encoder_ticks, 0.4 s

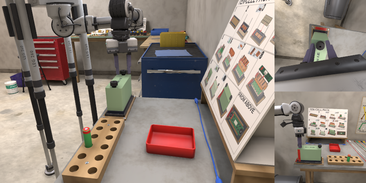R joints -64 92 81 116 85 97 155, 674 46 125, 1 0 -100, 47 88 0, 33. Torso joints 663. Camera 1273 -373 327, -72 59 -37, 64 77 -3
1319,3091,2971,3370,3013,3152,3815,33,663

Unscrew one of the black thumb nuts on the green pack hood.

1319,3090,2971,3371,3013,3152,3815,21,663
